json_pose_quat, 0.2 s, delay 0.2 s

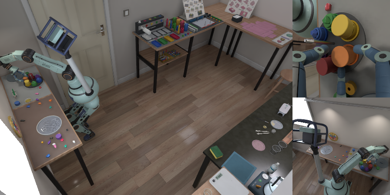R 347 -303 63, -47 49 -74, 58 -46 -67, 56, tips 0 -36 147, 31 18 147, -31 18 147. Base. Camera 294 1712 1411, -42 -56 -71, -80 59 1
{"arm": {"position": [0.347, -0.303, 0.063], "rotation": [0.342, -0.847, -0.389, 0.119], "gripper": 0.056, "thumb": [0.000, -0.036, 0.147], "index": [0.031, 0.018, 0.147], "middle": [-0.031, 0.018, 0.147]}, "base": [0.000, 0.000, 0.000]}

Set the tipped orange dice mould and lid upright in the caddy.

{"arm": {"position": [0.360, -0.313, 0.079], "rotation": [0.212, -0.875, -0.430, 0.069]}}
